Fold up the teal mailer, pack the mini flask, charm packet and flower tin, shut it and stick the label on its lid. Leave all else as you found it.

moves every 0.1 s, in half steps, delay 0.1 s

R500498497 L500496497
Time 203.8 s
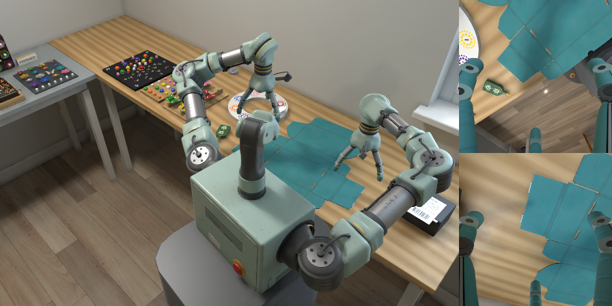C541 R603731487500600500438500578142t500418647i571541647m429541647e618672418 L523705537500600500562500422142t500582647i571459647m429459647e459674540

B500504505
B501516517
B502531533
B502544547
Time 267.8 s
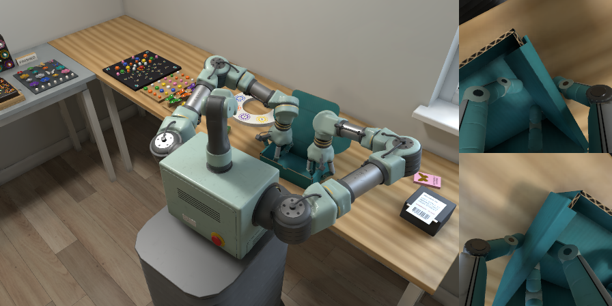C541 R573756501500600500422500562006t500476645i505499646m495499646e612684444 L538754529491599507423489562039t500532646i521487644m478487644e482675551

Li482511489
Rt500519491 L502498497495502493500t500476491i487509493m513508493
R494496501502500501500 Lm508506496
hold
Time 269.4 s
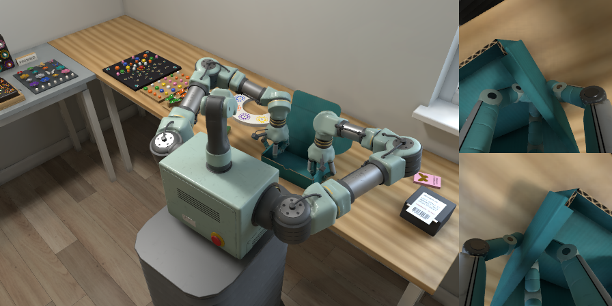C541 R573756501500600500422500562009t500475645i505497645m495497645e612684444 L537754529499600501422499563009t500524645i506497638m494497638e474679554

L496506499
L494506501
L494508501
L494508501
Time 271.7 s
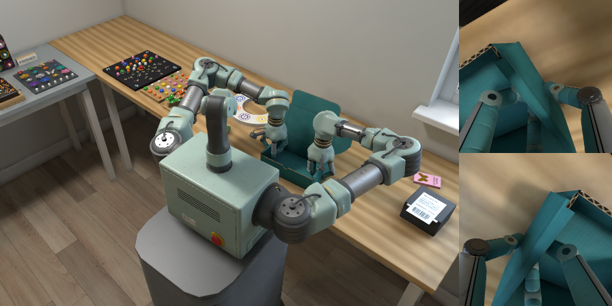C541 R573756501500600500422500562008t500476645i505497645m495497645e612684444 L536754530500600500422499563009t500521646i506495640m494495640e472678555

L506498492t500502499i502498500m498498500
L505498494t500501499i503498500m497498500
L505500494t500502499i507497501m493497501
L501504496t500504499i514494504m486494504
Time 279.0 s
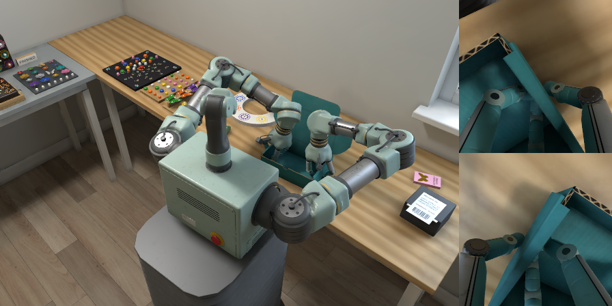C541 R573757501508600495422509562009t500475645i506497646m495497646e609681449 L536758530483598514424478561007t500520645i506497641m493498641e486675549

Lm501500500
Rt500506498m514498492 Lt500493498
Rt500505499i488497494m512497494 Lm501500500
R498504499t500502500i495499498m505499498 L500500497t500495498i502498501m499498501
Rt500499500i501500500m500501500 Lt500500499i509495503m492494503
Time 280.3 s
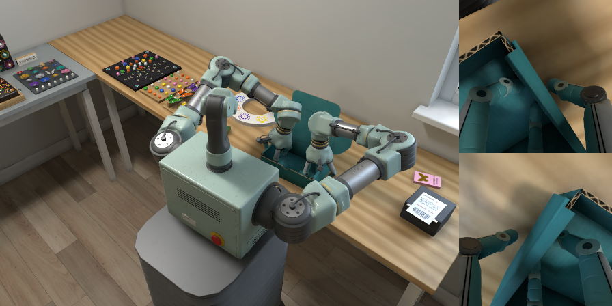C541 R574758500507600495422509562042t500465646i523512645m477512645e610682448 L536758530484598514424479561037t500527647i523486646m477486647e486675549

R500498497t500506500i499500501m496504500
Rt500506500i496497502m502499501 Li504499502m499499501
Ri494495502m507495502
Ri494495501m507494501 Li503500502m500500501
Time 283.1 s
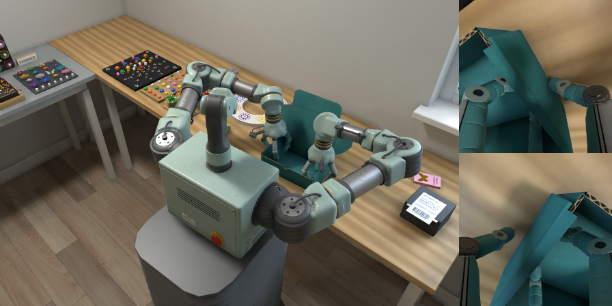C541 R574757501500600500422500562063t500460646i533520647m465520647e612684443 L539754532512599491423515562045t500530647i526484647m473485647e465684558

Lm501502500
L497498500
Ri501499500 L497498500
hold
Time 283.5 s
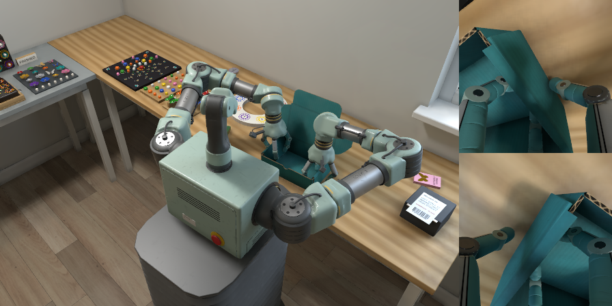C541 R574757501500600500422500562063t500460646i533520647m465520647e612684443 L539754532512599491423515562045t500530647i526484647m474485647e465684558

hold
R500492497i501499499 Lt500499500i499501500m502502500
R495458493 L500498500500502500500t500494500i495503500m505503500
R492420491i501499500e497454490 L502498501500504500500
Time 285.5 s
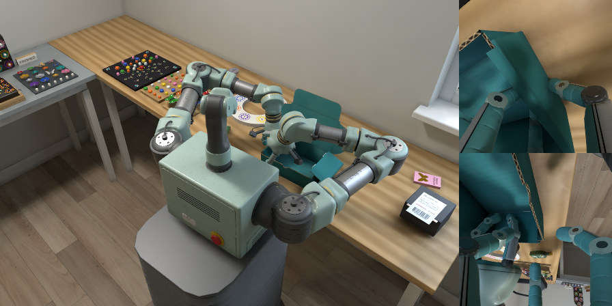C541 R532735511480585549403488481064t500460646i535520646m465519647e607691453 L539754533512599491424515563019t500526646i505494646m484491645e466684558

Lt500476488i476518478m523513484
L498498499t500478490i477517479m517510488
Lt500480491i478517480m517509489
hold
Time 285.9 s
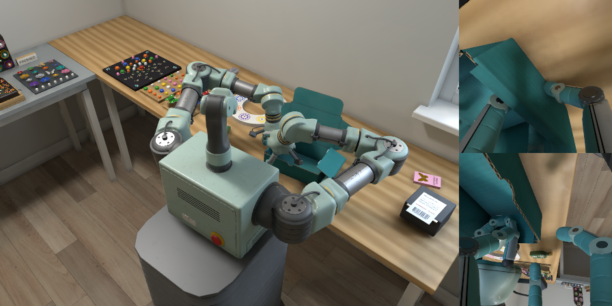C541 R532735511480585549403487481064t500460646i535520646m465519647e607691453 L539755533512599491424515563009t500521645i501495644m490495641e465684558

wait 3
L500496497
L501496496
hold
hold
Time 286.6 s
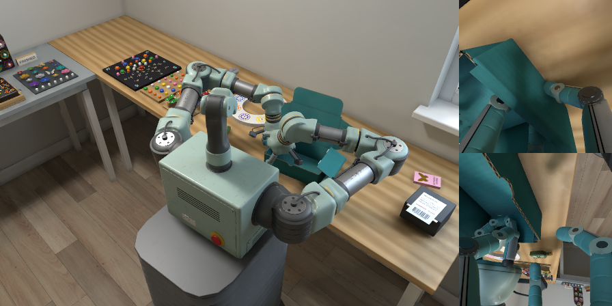C541 R532735511480585549403487481064t500460646i535520646m465519647e607691453 L539755533512599491424515563009t500521645i501495644m490495641e465684558

hold
R513500490500494500500 Lt500485493i483513486m513507492
R528502481500488500500 Lt500495498i494505496m505503498
R538504474500484500500 L502498497503496505500t500501500i501500500m499500500
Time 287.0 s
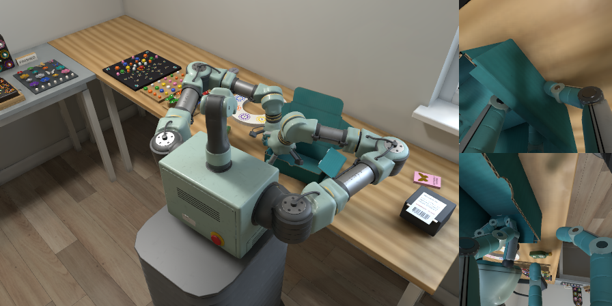C541 R534736510478585548403487478064t500460646i535520646m465519647e609693451 L539754533512599491424515563010t500522645i501494645m490495642e466684558

R541504474500484500500 L507500498507492508500t500502500i502499500m498499500
R528502481 L510502497510490513500t500502499i502499499m497499499
L510504497510488513500t500502499i503499499m497499500
L507504498512488514500t500508500i519493501m488493503
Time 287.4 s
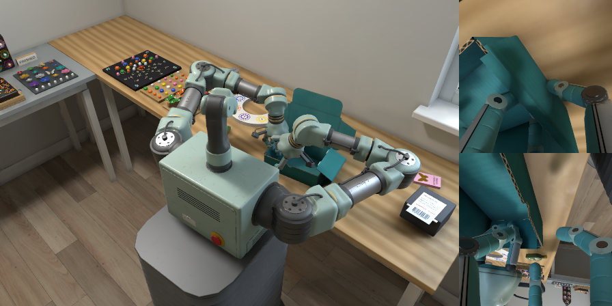C541 R539737507475585547405487472064t500460646i535520646m465519647e613695443 L541755533506600496420507559018t500527646i503492644m487493642e471682556

L507504498510490513500t500510501i527489501m485491505
L504502498508494509500i527490500m484490504
Lt500501501i514496501m487493503
L498498499502498501500t500495500i502501501m491496502
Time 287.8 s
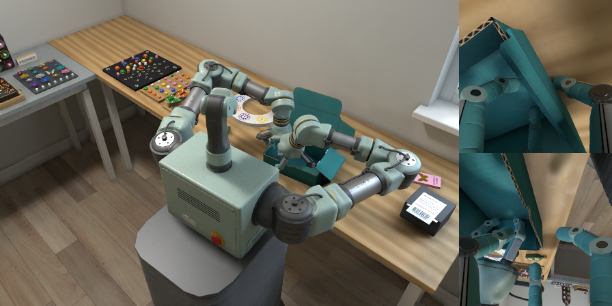C541 R539737507475585547405487472064t500460646i535520646m465519647e613695444 L541756533500600501417500556055t500536647i530482645m471482647e476680554

Lt500494500i496503501
Lt500501500i497502501m503502500
Lt500502500i496502500m506503499
Lm506504499
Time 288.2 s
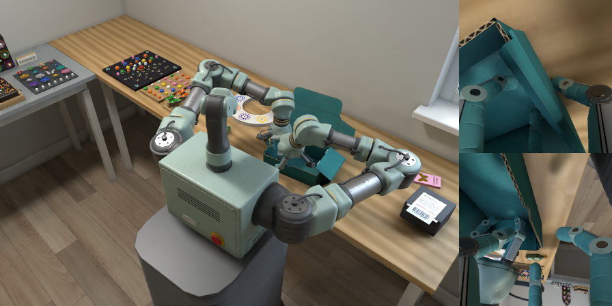C541 R539737507475585547405487472064t500460646i535520646m465519647e613695444 L541756533500600501417500555053t500535647i528483647m469482647e476680554

Li495503499m506504499
Li495503500m505503500
Li496503500m505503500
Li496503500m505503500
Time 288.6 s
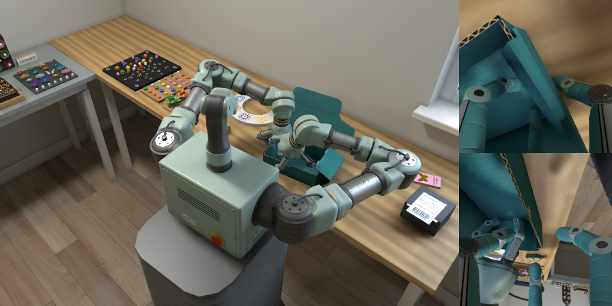C541 R539737507475585547405487472064t500460646i535520646m465519647e613695444 L541756533500600501417500555047t500536647i524485647m474484647e476680554

Li495503500m505504500
Lm506504499
Li495503500m506504499
Li495504499m506504499
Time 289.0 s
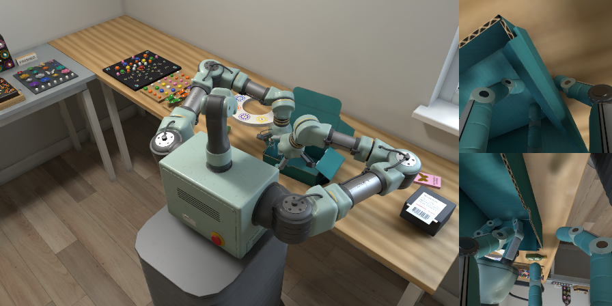C541 R539737507475585547405487472064t500460646i535520646m465519647e613695444 L541756533500600501417500555041t500537647i520488647m478486648e476680554

Li495504499m505504499
Li495504499m505504499
Li495504500m505504500
hold
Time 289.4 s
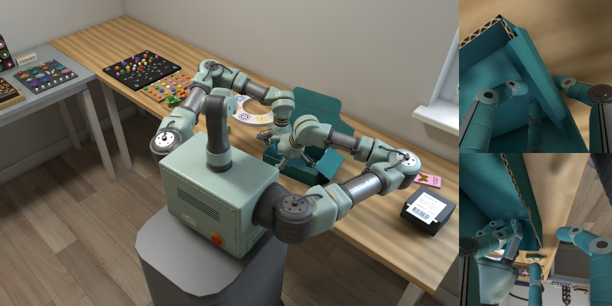C541 R539737507475585547405487472064t500460646i535520646m465519647e613695444 L541756533500600501417500555034t500537647i516490647m484490647e476680554

Li495504499m505504499
Li494504499m506504499
Li494504499m505504499
Li495504499m505504499
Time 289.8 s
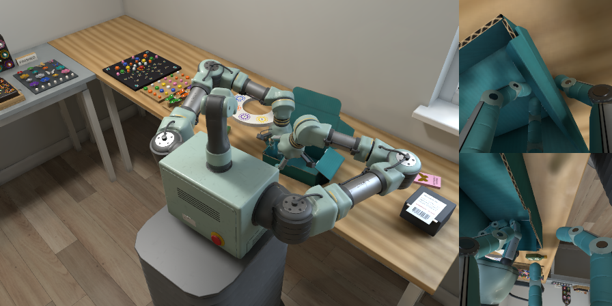C541 R539737507475585547405487472064t500460646i535520646m465519647e613695444 L541756533500600501417500555027t500537647i511493647m489492647e476680554

Li494504499m505504499
Li494504499m505504499
Li495504499m506504499
Lt500494498i494505496m506505496
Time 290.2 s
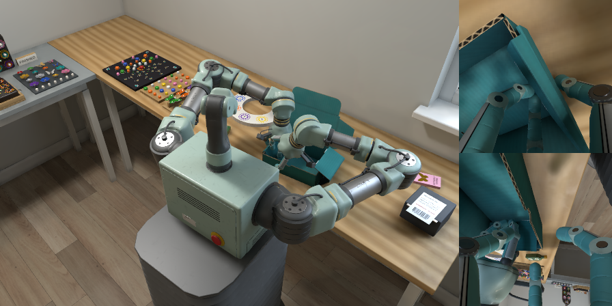C541 R539737507475585547405487472064t500460646i535520646m465519647e613695444 L541756533500600501417500555022t500538647i507494648m492494648e476680554

Lt500484495i484511488m516510488
Lt500475491i475516479m525516479
Lt500474490i473517475m527517476
L497496500i473517476
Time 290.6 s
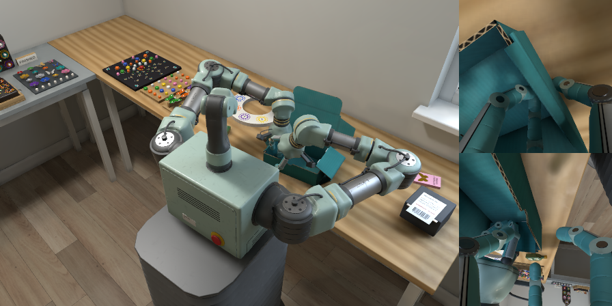C541 R539737507475585546405487472064t500460646i535520646m465519647e613695444 L541756533500600501417499555014t500532645i505496646m494495646e476680554

L497496500500502500500t500478492
L496496502
L498496503
L498498503500502500500
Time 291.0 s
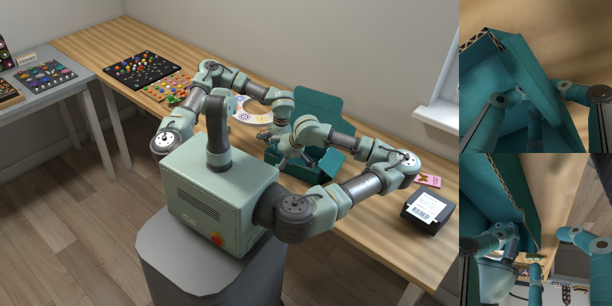C541 R539737507475585547405487472064t500460646i535520646m465519647e613695444 L541756533500600501417499556013t500530645i504496646m494496646e476680554

L496498502
L496498502
L494496501500502497500
L496494502497502495500
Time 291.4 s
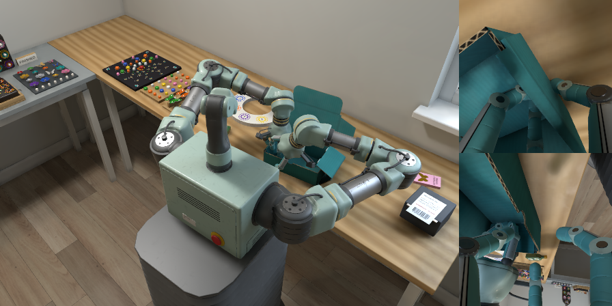C541 R539737507475585547405487472064t500460646i535520646m465519647e613695444 L541756534499600501418499557013t500530645i504496646m494496646e476680554

L494494501495502493500
L493496502495500493500
L493496502495500493500
L493496502496500492500
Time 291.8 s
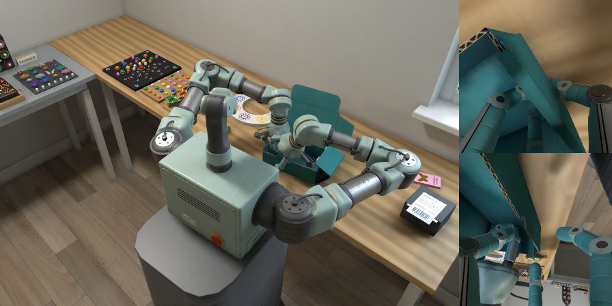C541 R539737507475585547405487472064t500460646i535520646m465519647e613695444 L540756534503600498418503557013t500530645i504496646m494496646e473681555

L496494502495500491500
L496494499495500491500
L496494499
hold
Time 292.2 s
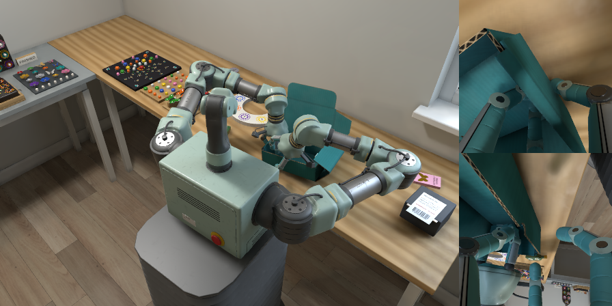C541 R539737507475585547405487472064t500460646i535520646m465519647e613695444 L539755535508600495418509557013t500530645i504496646m494496646e468683557

hold
hold
L500500500502500504500t500483494i477515480m524515480
L501500498507500508500t500485495i479514483m521513483
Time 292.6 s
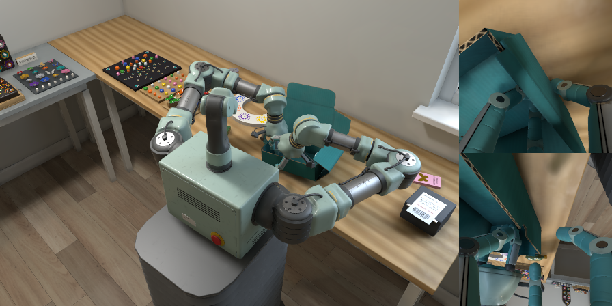C541 R539737507475585547405487472064t500460646i535520646m465519647e613695444 L539755535508600495418510557013t500530645i504496646m494496646e468683557

L501502498510500513500t500487496i481513485m520512485
L501502496510500513500t500488496i482512486m519512486
Lt500488497i483512487m518511487
L500498497t500489497i483511488m517511488
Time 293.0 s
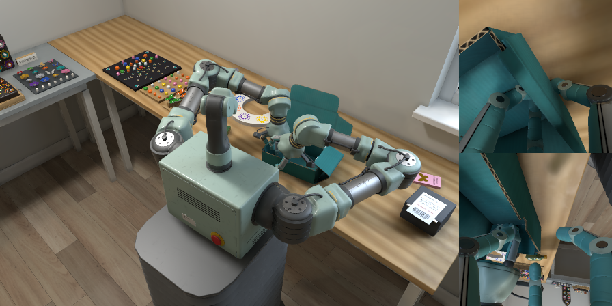C541 R539737507475585547405487472064t500460646i535520646m465519647e613695444 L539756535501600500418501557014t500531645i505496646m494496646e473681555

L498496499502500501500i484511488
Lm516510488
Lt500489497
Lt500486496i481512486m519512486
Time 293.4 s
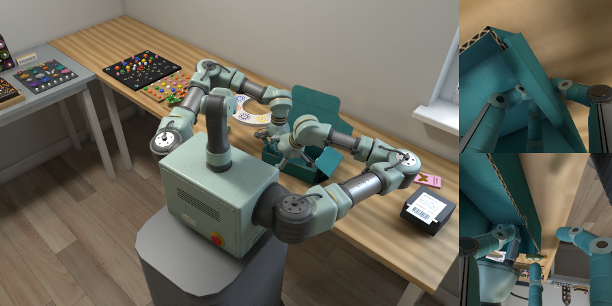C541 R539737507475585547405487472064t500460646i535520646m465519647e613695444 L539756535500600501418499557014t500531645i505496646m494496646e474680555

Lt500480492i475516478m525516478
Lt500479492i474516477m526516477
Lt500479492i473517477m527516477
hold
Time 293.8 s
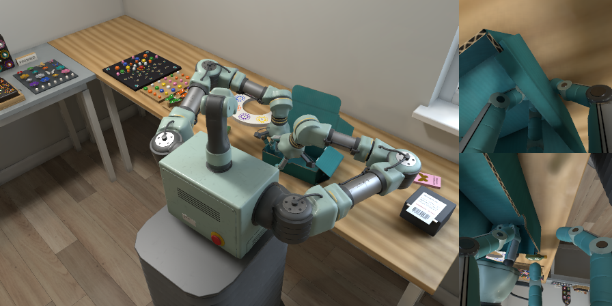C541 R539737507475585547405487472064t500460646i535520646m465519647e613695444 L539756535500600501418499557012t500529645i504496646m494496646e474680555

L498498499
Li473517476
hold
hold
Lt500490497i485509490m515509490
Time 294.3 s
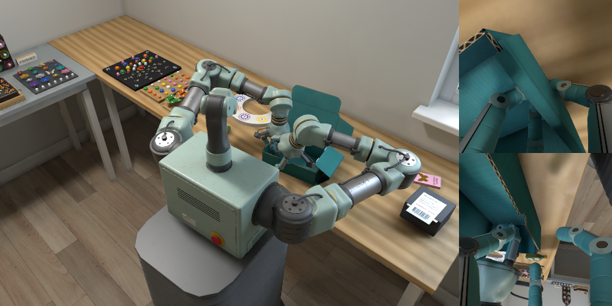C541 R539737507475585547405487472064t500460646i535520646m465519647e613695444 L539756535500600501418499557012t500529645i504496646m494496646e474680555

L497498500t500499500i499500500m501500500
L494498501t500501500i501500500m499499500
Lt500501499i501500499m499500499
L494498501
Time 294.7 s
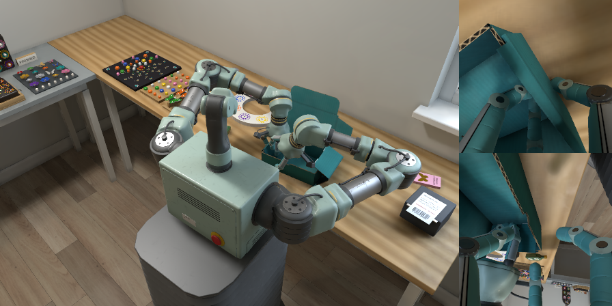C541 R539737507475585547405487472064t500460646i535520646m465519647e613695444 L539756535500600501418499557018t500532646i506494647m492494647e474680555

L494496501
L493496502
Lt500497500
Li500502500
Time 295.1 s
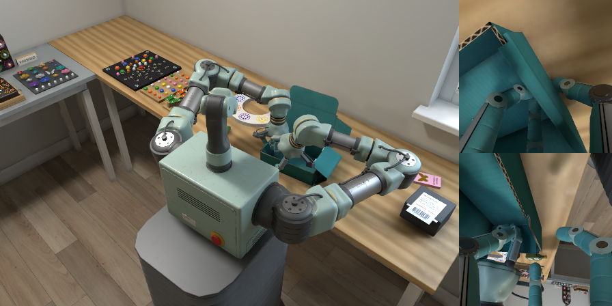C541 R539737507475585547405487472064t500460646i535520646m465519647e613695444 L538756536500600501418500557019t500533645i506494646m492494646e473680555

L498498499t500496500
L498498499t500496499
hold
Li500503499
R504496498497500498500t500504500i497498500m504498500 Lt500496498m501502500
